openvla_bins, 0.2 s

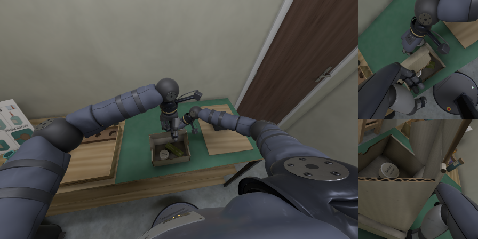R -17 98 782, -1 60 80, -100 6 -6, 70, tips 15 4 125, 24 89 126, 6 89 125, -10 40 66, -22 39 59. L -17 75 516, 9 97 21, 13 20 -97, 13, tips 15 -32 124, 23 -61 125, 6 -58 124, -10 -40 66, -21 -39 60. Base. Camera 726, 0 -65 -76

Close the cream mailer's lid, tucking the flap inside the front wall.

128 128 127 128 128 128 185 128 128 128 128 128 128 128 128 128 128 128 128 128 128 128 128 131 132 130 128 128 39 128 128 128 128 128 128 128 128 128 128 128 128 128 128 128 128 128 128
